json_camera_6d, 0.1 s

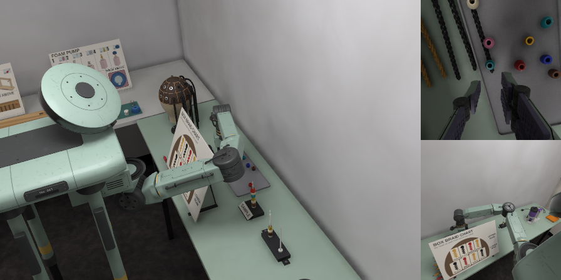R 69 91 2031, 8 82 56, 99 -13 5, 29. Base. Camera 2096, -9 -82 -57
{"arm": {"position": [0.069, 0.091, 2.031], "rotation": [-0.112, -0.554, 0.825, 0.990, -0.132, 0.045], "gripper": 0.029}, "base": [0.000, 0.000, 0.000]}

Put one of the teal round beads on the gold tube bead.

{"arm": {"position": [0.064, 0.100, 2.058], "rotation": [-0.112, -0.561, 0.820, 0.990, -0.135, 0.043], "gripper": 0.029}, "base": [0.000, 0.000, 0.000]}
